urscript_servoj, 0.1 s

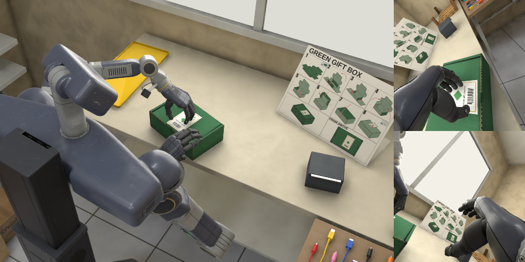R joints 46 28 -131 128 98 108 -111, 375 -101 195, 83 -24 -50, 48 -13 87, 83, tips 15 -2 125, 21 96 126, 4 96 125, -12 97 122, -27 95 107. L joints 33 83 -89 77 103 -57 -36, 540 52 104, 0 0 -100, -28 96 0, 44, tips 15 -18 124, 22 -76 126, 4 -78 126, -12 -77 122, -28 -79 109. Torso joints 512. Base. Camera -460 -661 1263, 60 38 -71, 55 -84 2
servoj([0.7961, 0.4964, -2.2880, 2.2319, 1.7122, 1.8905, -1.9335]) # right
rq_move(34) # right
set_thumb([0.015, -0.002, 0.125]) # right
set_index([0.021, 0.096, 0.126]) # right
set_middle([0.004, 0.096, 0.125]) # right
set_ring([-0.012, 0.097, 0.122]) # right
set_little([-0.027, 0.095, 0.107]) # right
servoj([0.5775, 1.4450, -1.5595, 1.3512, 1.8063, -0.9989, -0.6274]) # left
rq_move(137) # left
set_thumb([0.015, -0.018, 0.124]) # left
set_index([0.022, -0.076, 0.126]) # left
set_middle([0.004, -0.078, 0.126]) # left
set_ring([-0.012, -0.077, 0.122]) # left
set_little([-0.028, -0.079, 0.109]) # left
set_torso([0.512])
set_base([0.000, 0.000, 0.0000])

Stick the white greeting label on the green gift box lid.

servoj([0.7954, 0.4962, -2.2903, 2.2322, 1.7106, 1.8927, -1.9334]) # right
rq_move(35) # right
set_ring([-0.012, 0.097, 0.121]) # right
set_little([-0.028, 0.097, 0.106]) # right
servoj([0.5766, 1.4618, -1.5447, 1.3552, 1.8120, -1.0177, -0.6164]) # left
rq_move(138) # left
set_thumb([0.015, -0.017, 0.124]) # left
set_index([0.021, -0.076, 0.126]) # left
set_middle([0.004, -0.077, 0.126]) # left
set_little([-0.028, -0.078, 0.109]) # left
